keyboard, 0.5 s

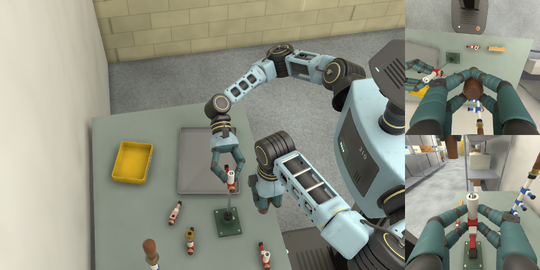R 71 1128 700, 15 34 -93, -99 0 -16, 13, tips 18 -14 131, 19 15 131, -19 15 131, -19 -14 131. L 147 1007 556, 0 100 0, 23 0 -97, 0, tips 21 3 127, 19 -8 130, -19 -5 128, -19 6 129. Base. Camera 1403, -1 80 60, 100 1 0

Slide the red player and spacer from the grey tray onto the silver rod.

R> f89 x13
